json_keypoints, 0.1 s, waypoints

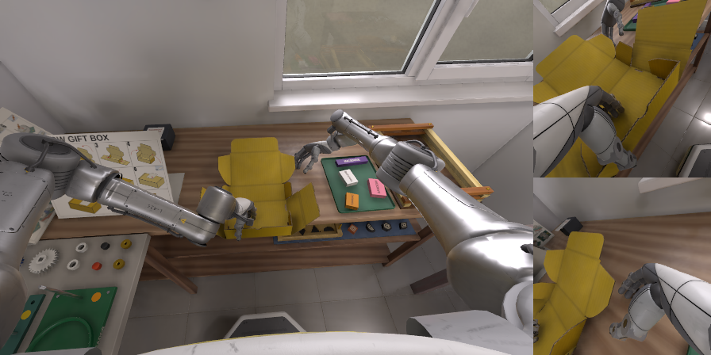R 702 -189 45, -56 61 -56, 83 39 -41, 56, tips 13 15 134, 25 87 135, 6 87 135, -11 88 131. L 459 40 29, -24 0 -97, -89 40 22, 78, tips 11 -3 134, 24 -99 136, 6 -96 135, -11 -100 131. Base. Camera 127 -5 702, 63 -5 -78, -8 -100 0
{"right": {"points": [769.2, -261.8, 112.5, 670.0, -203.6, 61.1, 733.0, -174.0, 29.7], "thumb": [12.7, 14.7, 133.9], "index": [24.8, 87.0, 135.1], "middle": [6.2, 87.2, 135.2], "ring": [-11.1, 88.1, 131.2]}, "left": {"points": [487.6, 39.1, 145.2, 414.9, 59.4, 39.7, 502.5, 20.0, 17.8], "thumb": [10.8, -3.0, 134.2], "index": [24.4, -98.9, 135.7], "middle": [6.3, -96.5, 134.6], "ring": [-11.5, -99.8, 131.2]}, "base": [0.0, 0.0, 0.000]}

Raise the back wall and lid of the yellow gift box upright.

{"right": {"points": [764.4, -246.5, 116.2, 662.5, -191.4, 65.4, 727.6, -158.4, 33.2], "thumb": [12.7, 12.9, 133.9], "index": [24.8, 89.0, 135.1], "middle": [6.2, 89.2, 135.2], "ring": [-11.1, 88.7, 131.2]}, "left": {"points": [492.9, 40.1, 130.5, 412.9, 62.9, 29.0, 505.8, 20.4, 1.5], "thumb": [12.1, -9.1, 134.0], "index": [24.4, -98.6, 135.7], "middle": [8.5, -122.5, 133.6], "ring": [-11.5, -99.6, 131.2]}, "base": [-0.1, 0.0, 0.000]}
